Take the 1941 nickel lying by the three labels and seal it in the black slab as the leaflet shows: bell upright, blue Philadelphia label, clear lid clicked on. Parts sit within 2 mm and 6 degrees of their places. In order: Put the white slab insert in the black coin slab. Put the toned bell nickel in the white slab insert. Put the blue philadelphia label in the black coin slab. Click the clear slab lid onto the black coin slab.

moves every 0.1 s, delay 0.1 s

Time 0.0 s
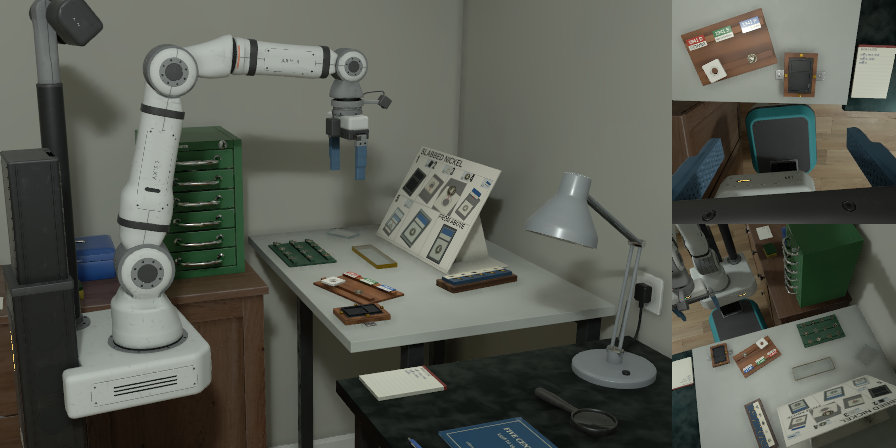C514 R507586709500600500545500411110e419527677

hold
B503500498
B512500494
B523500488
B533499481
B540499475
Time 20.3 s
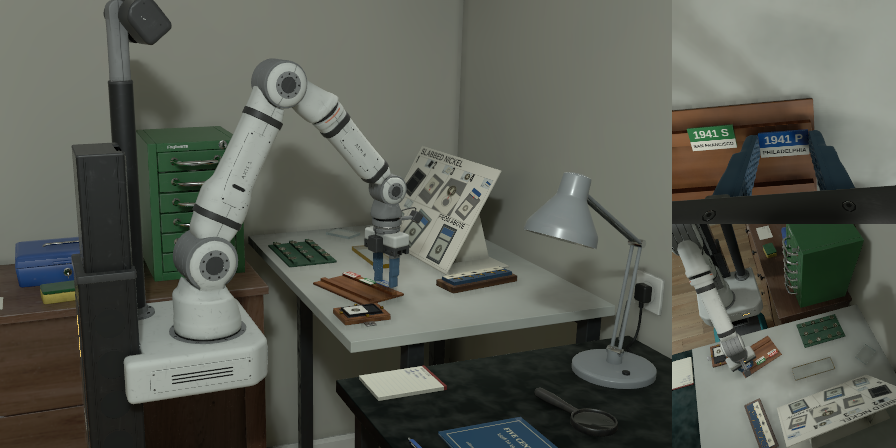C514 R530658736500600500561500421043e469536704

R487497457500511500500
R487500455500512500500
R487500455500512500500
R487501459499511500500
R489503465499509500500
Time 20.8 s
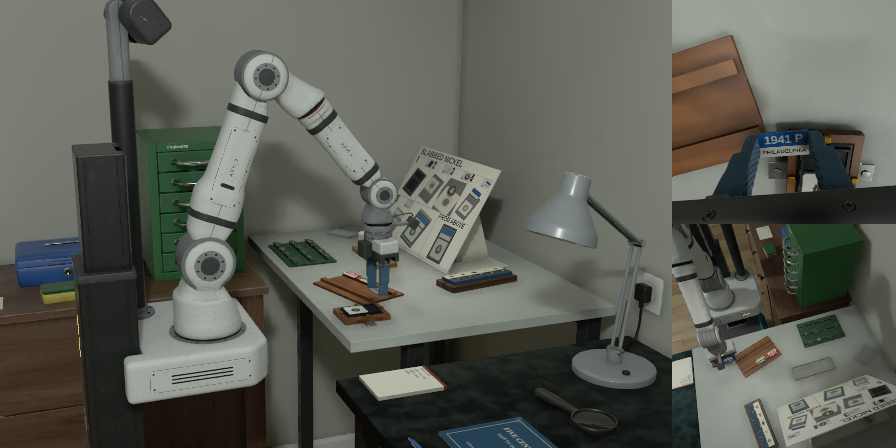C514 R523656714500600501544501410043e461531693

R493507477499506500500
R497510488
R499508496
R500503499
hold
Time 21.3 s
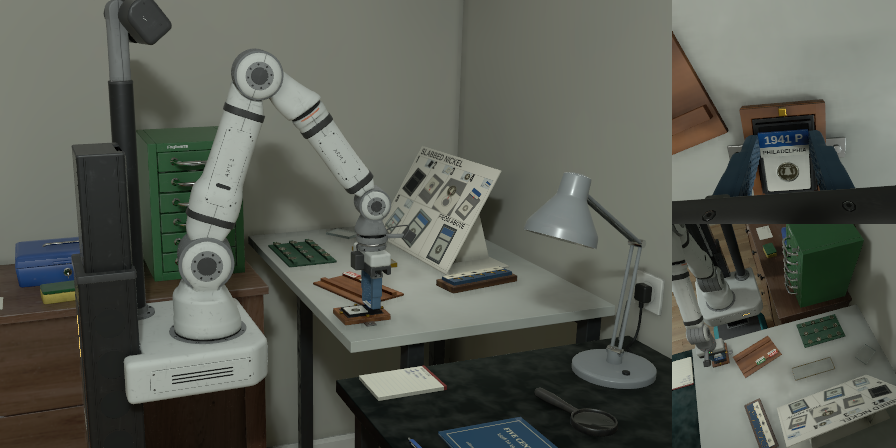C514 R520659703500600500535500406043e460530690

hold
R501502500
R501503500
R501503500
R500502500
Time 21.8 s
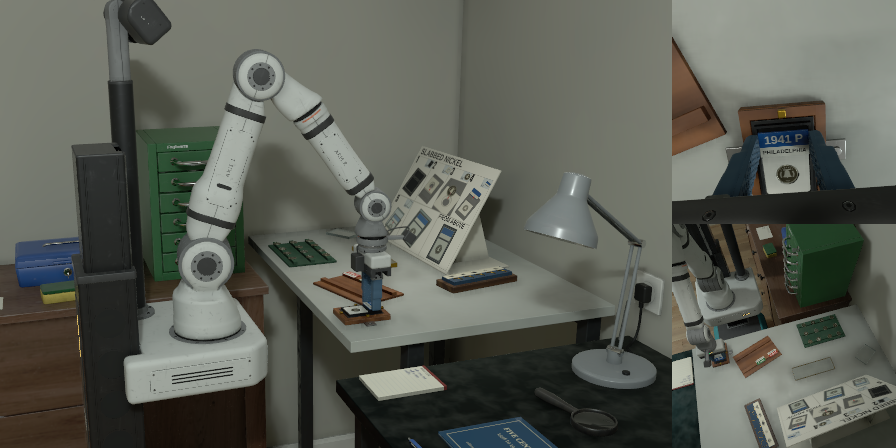C514 R520660703500600500535500406043e461531690

hold
hold
hold
R500500500500500500506
hold
hold
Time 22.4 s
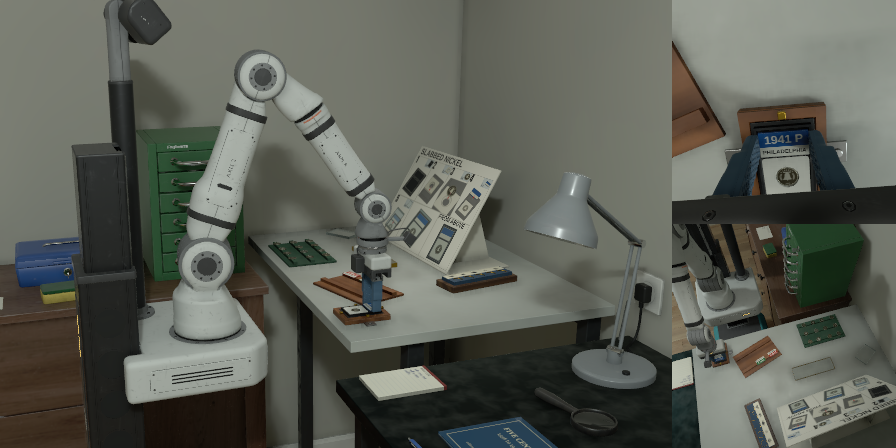C514 R520661703500600500535500406045e462531690

hold
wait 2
R500491501
R499482503500500500540
R498476512501499500540
R498476523501497499540
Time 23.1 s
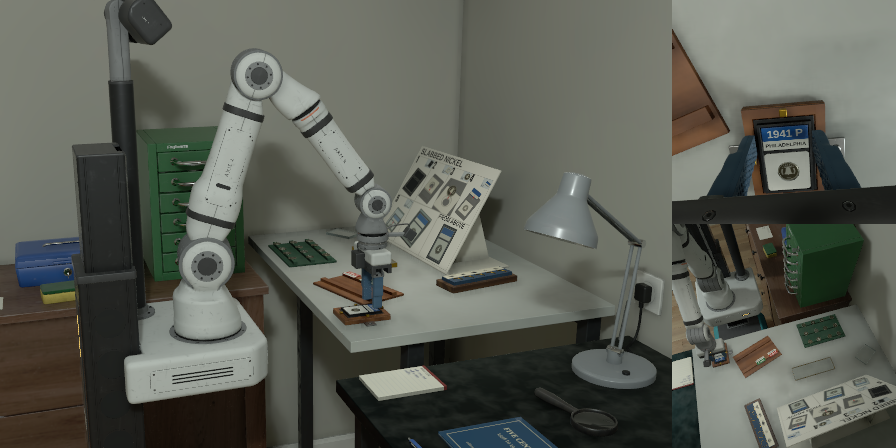C514 R520657704500600500535500406051e458530690

R497484537501495498540
R495493547502494498533
R495499552503494498500
R495500553503494498500
R495500554502494497500
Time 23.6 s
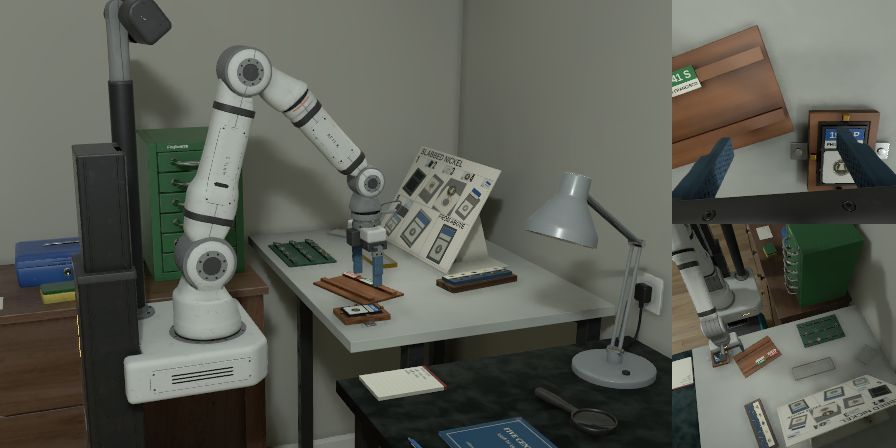C514 R518650724503600503543501410096e453529694

R495500554502494497500
R494501554503494498500
R495500554503494498500
R495500554503494497500
R495500554503494497500
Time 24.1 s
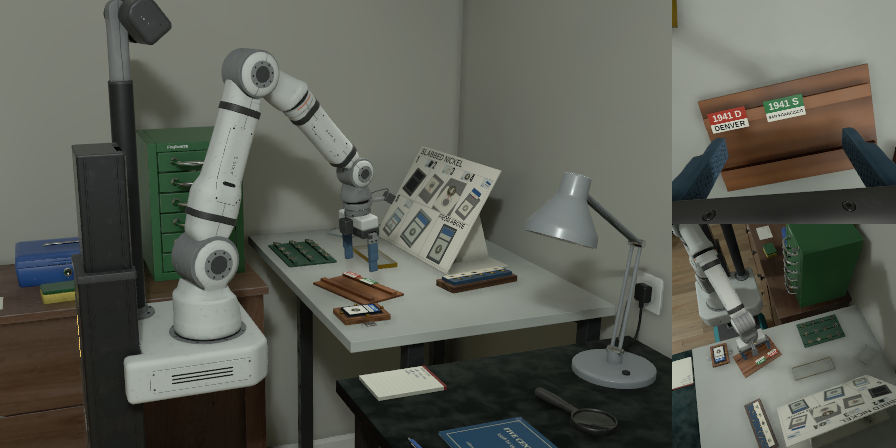C514 R515650752507600507552502415102e456531704

R494500554503494498500
R495500554502494498500
R495500554502494498500
R495500554503494497500
R495500554503494497500
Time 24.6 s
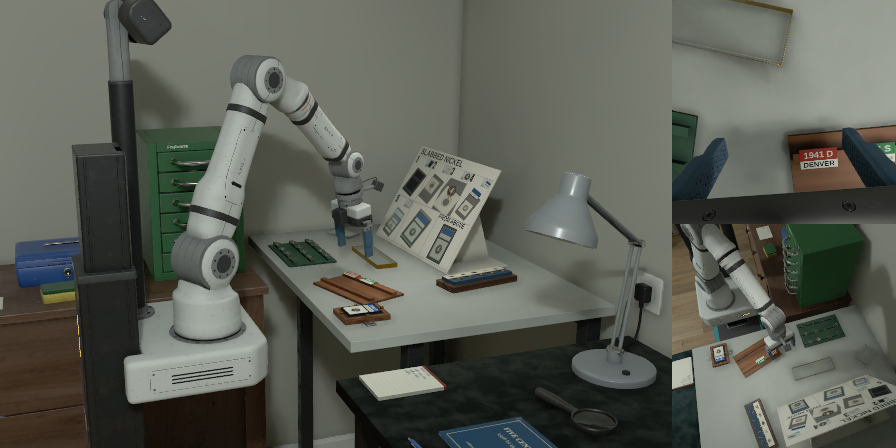C514 R512650781511599511562502421102e458535717

R495500553503494498500
R495500553503494498500
R495500553503494497500
R494500554502494497500
R494500554502494497500
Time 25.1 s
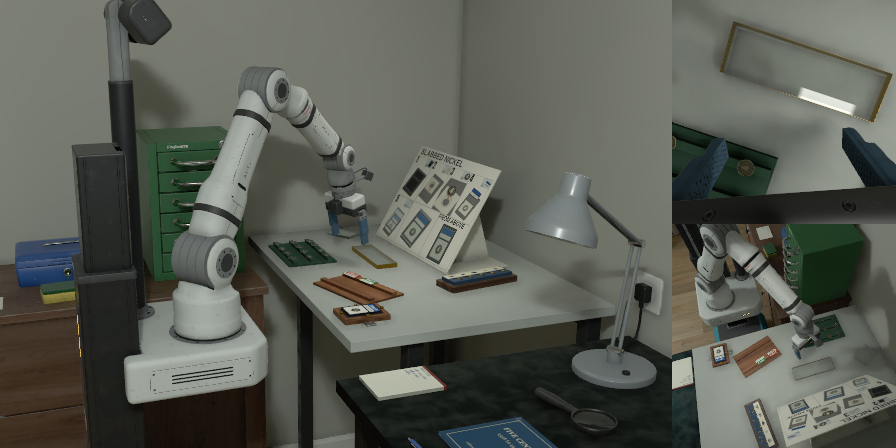C514 R509650809514598517570502428102e460543732

R494500554503494497500
R495499553503494498500
R495499553503494498500
R495500552502494497500
R496502548502495497500
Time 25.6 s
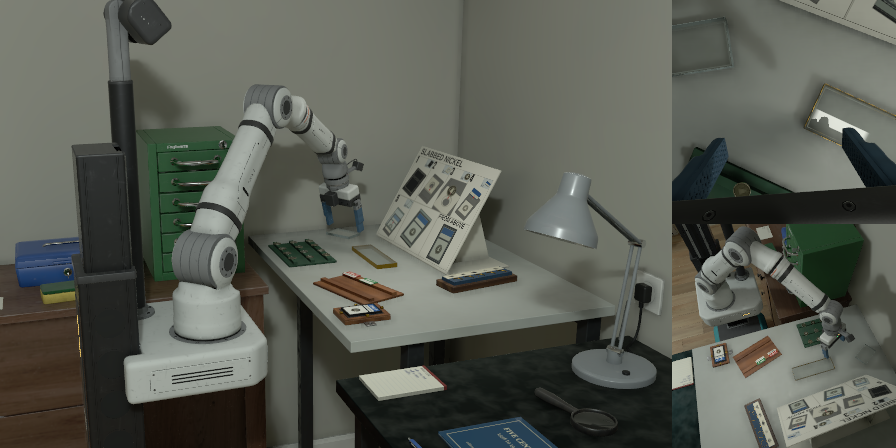C514 R506650838516596522577501437102e461555748

R497503544502496498500
R499505538502497499500
R500506532
R501506525
R501505519
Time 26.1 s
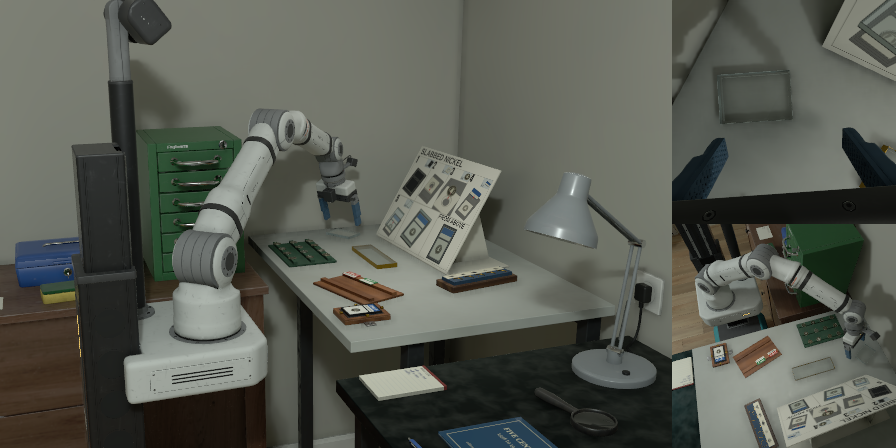C514 R504652860518595525581500442102e462570761

R500502511
hold
hold
hold
R501504505
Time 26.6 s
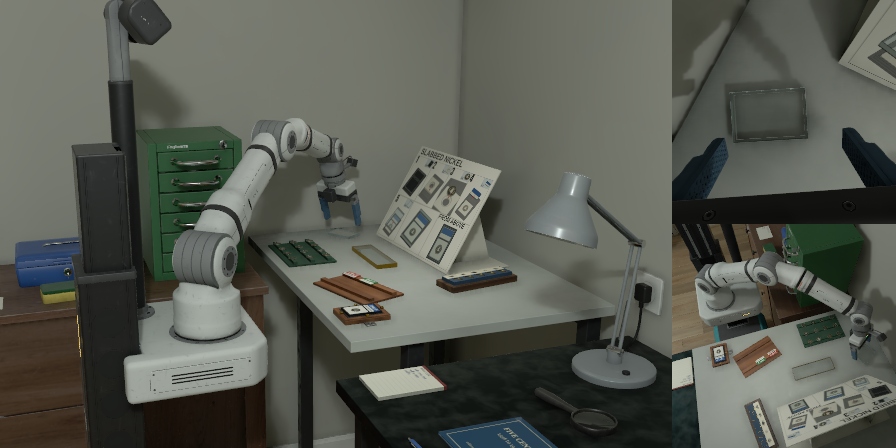C514 R505653865518595525581500442102e462576765

R502508511500501500500
R503513518
R503515520500501500500
R502515515500501500500
R501514508
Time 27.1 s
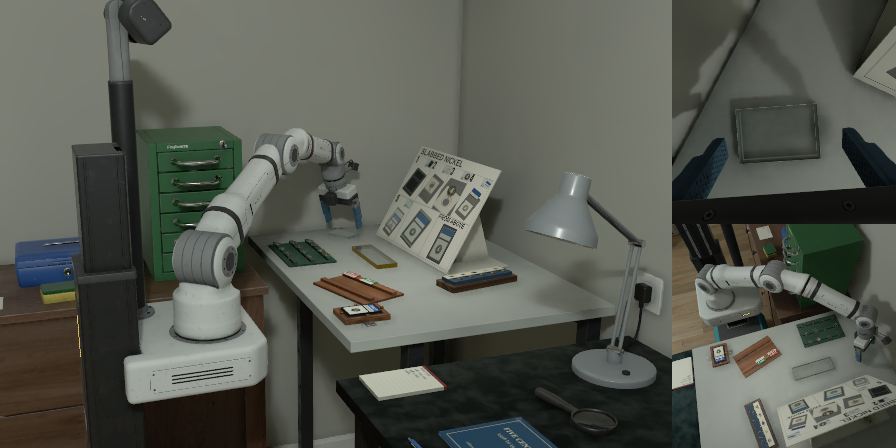C514 R506658872518595525580500441102e463587771

R501511503
R501510501
hold
R500502500
hold
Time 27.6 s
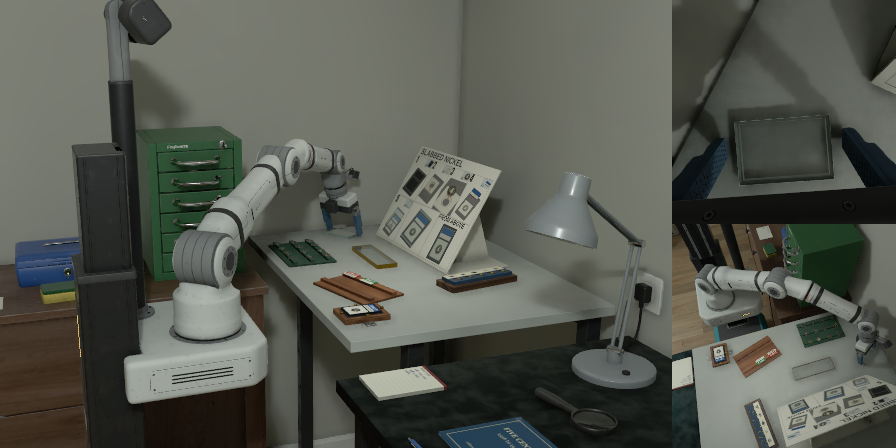C514 R506664874518595525580500440102e464593773

hold
R500499500500500500478
hold
hold
hold
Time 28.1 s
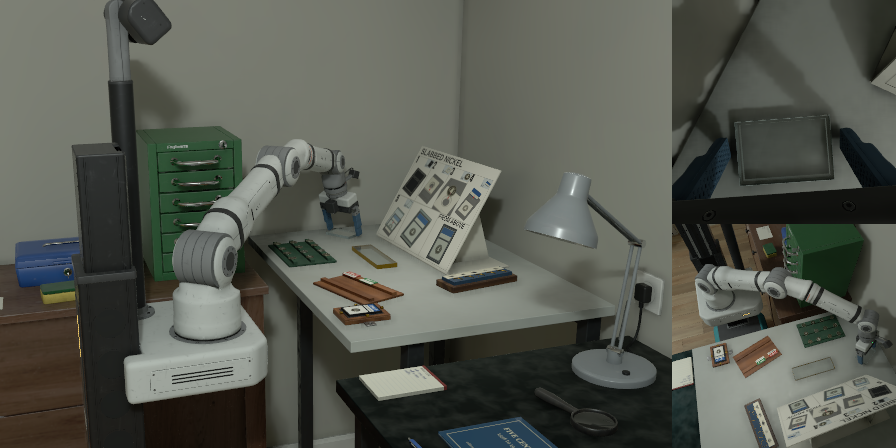C514 R506664874518595525580500440093e464593773

hold
hold
R500495499500500500494
R500486498
R500478491500499500500
R501476479500497500500
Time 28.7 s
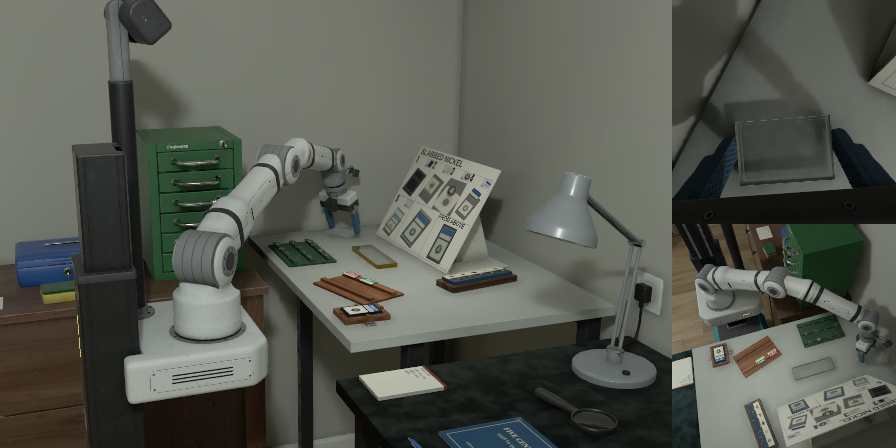C514 R506662874518595525580500440085e464592772

R501481465500494500500
R501489453500492500500
R502497446500491500500
R503499444499491500500
R502500444499491500500
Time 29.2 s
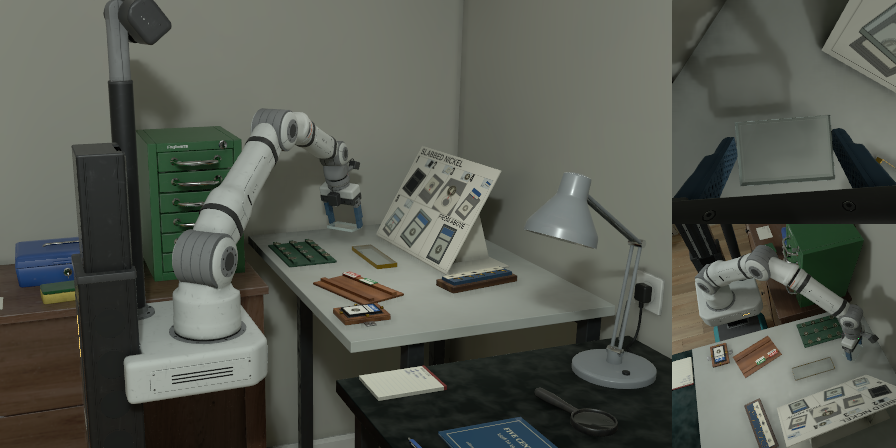C514 R507654854516595528586500450085e463566758

R501500445499491500500
R502500444499491500500
R502500445499491501500
R502500445499490501500
R502500445500490500500
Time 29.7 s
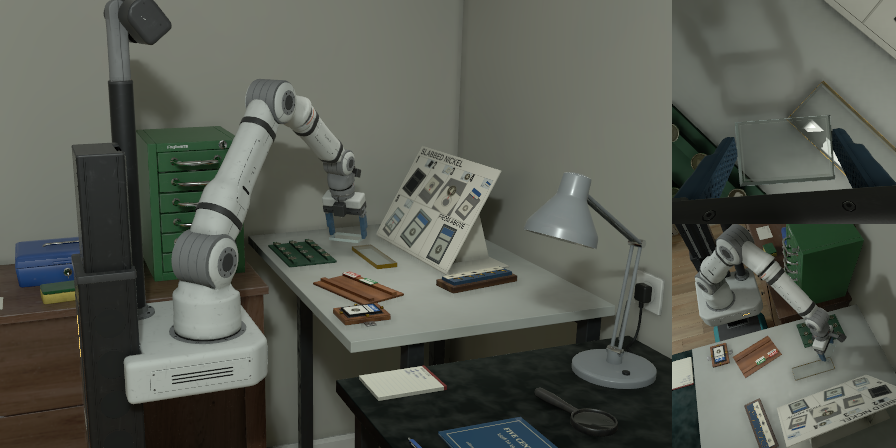C514 R508654825511595529594500465085e463548739

R502500445500491500500
R502500444499491500500
R502500445499491500500
R502500445499491500500
R503500445499491500500
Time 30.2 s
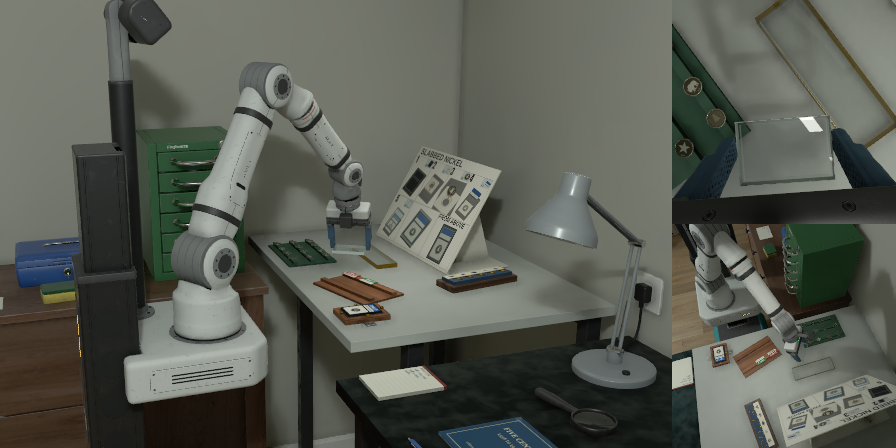C514 R510654795506595531598500482085e461538721

R503500445500491500500
R502500445500490500500
R502500444499490500500
R502500444499491500500
R502500445499491500500
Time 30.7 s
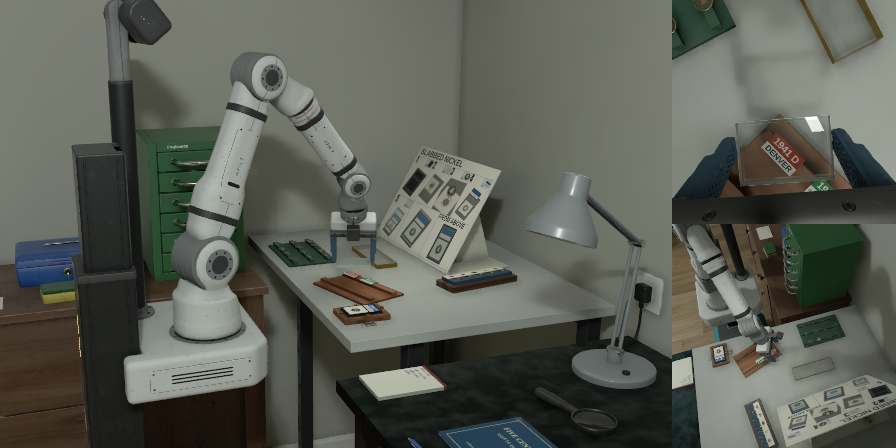C514 R511654766500595532600500499085e459532706

R502500445499490500500
R503500445499490500500
R503500444499491500500
R503500444499491500500
R502500444499491500500
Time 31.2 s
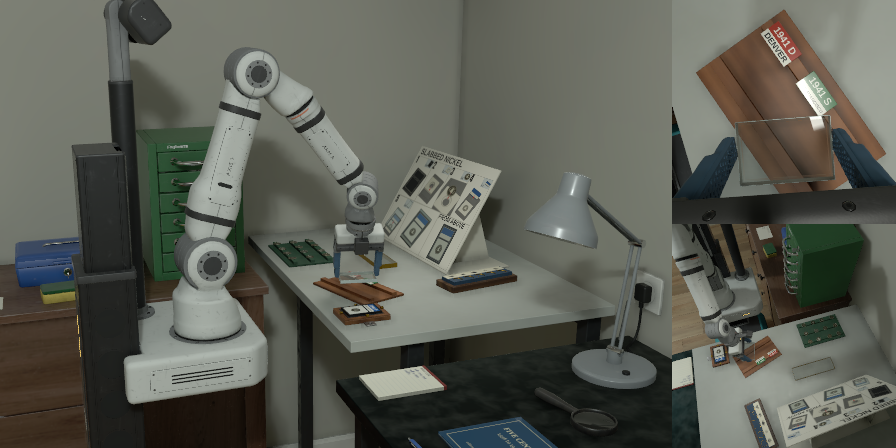C514 R513654736495595531599500516085e457530694

R503500444499491500500
R503502447499491500500
R502503452499491500500
R502507464499493500500
R502512479
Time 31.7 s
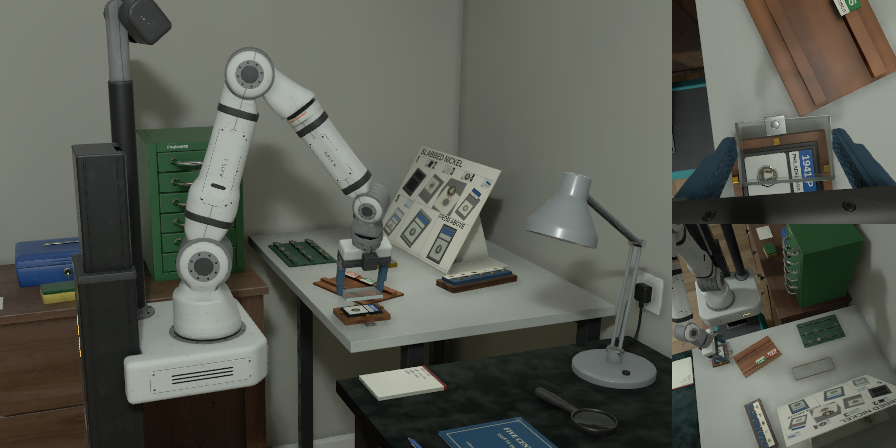C514 R514654708490595530595500532085e457529686

R502512492
R501506498
hold
hold
R500500500
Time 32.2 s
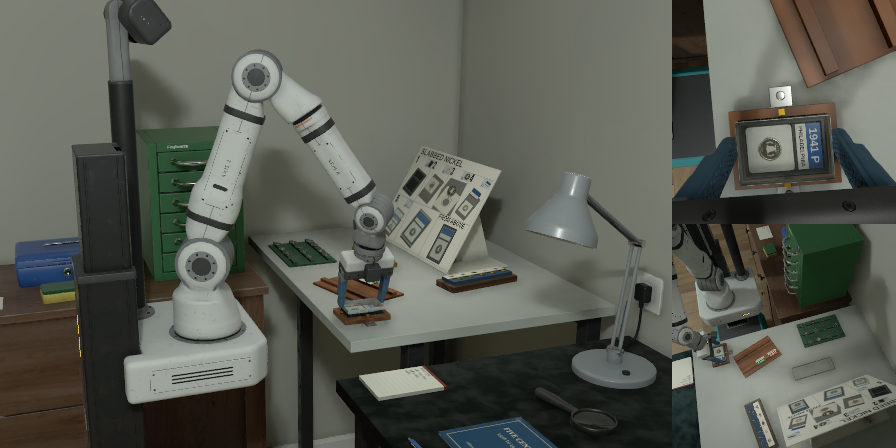C514 R514658703489595529594500535085e461530684

R500501500
R499502500
R499502500
R500503500
R500504500
R500504500
